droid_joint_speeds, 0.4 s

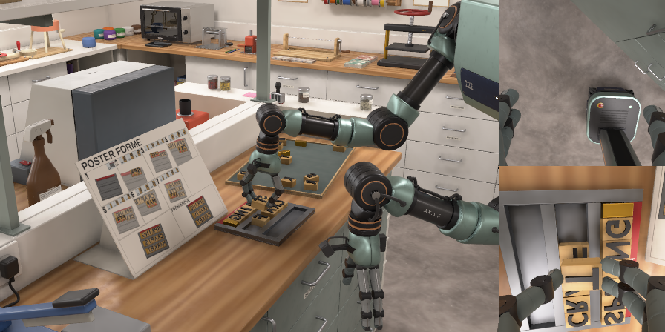R joints 28 3 75 -1 -98 36, 586 -274 74, 9 -7 -99, 79 -61 11, 37, tips 0 -27 146, 12 27 146, -12 27 147. L joints 17 8 96 8 -114 91, 497 282 107, 0 0 -100, 0 -100 0, 126, tips 0 75 145, 12 -74 147, -12 -74 147. Torso joints 846. Base. Camera 865 1232 760, -15 -92 -36, -99 16 0

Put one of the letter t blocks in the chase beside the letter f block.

[0.15, -0.18, -0.24, -0.17, 0.10, 0.09, 0.82, 0.000, 0.000, 0.000, 0.000, 0.000, 0.000, 0.000, 0.000, 0.000, 0.00, 0.00, 0.00, 0.00, 0.00, 0.00, 0.00, 0.000, 0.000, 0.000, 0.000, 0.000, 0.000, 0.000, 0.000, 0.000, 0.000, 0.000, 0.000, 0.000]
